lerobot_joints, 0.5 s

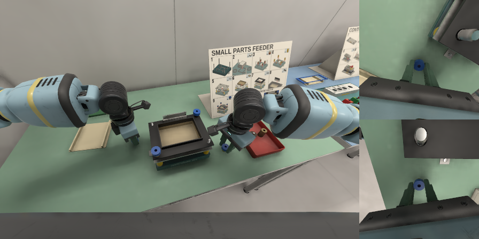R joints 106 45 -89 120 82 -89 -44, 418 -178 911, 0 -1 -100, 88 48 0, 27. L joints 116 43 -101 114 87 -81 10, 450 179 912, 1 0 -100, -87 -49 -1, 25. Torso joints 430. Base. Head 0 49. Camera 179 0 1337, 66 0 -75, 0 -100 0
{"right_j1.pos": 105.6, "right_j2.pos": 45.0, "right_j3.pos": -88.5, "right_j4.pos": 120.2, "right_j5.pos": 82.4, "right_j6.pos": -89.4, "right_j7.pos": -43.7, "right_grip.pos": 24, "left_j1.pos": 116.4, "left_j2.pos": 42.6, "left_j3.pos": -100.7, "left_j4.pos": 113.7, "left_j5.pos": 87.5, "left_j6.pos": -81.0, "left_j7.pos": 10.3, "left_grip.pos": 23, "t1.pos": 430.3, "forward.pos": 0.0, "left.pos": 0.0, "turn_left.pos": 0.0, "pan.pos": -0.1, "tilt.pos": 48.6}

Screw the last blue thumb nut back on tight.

{"right_j1.pos": 108.4, "right_j2.pos": 44.4, "right_j3.pos": -87.1, "right_j4.pos": 120.8, "right_j5.pos": 85.9, "right_j6.pos": -91.4, "right_j7.pos": -63.3, "right_grip.pos": 0, "left_j1.pos": 118.3, "left_j2.pos": 42.7, "left_j3.pos": -99.4, "left_j4.pos": 113.8, "left_j5.pos": 90.1, "left_j6.pos": -82.6, "left_j7.pos": 34.7, "left_grip.pos": 0, "t1.pos": 430.7, "forward.pos": 0.1, "left.pos": -0.1, "turn_left.pos": 0.0, "pan.pos": -0.1, "tilt.pos": 48.6}
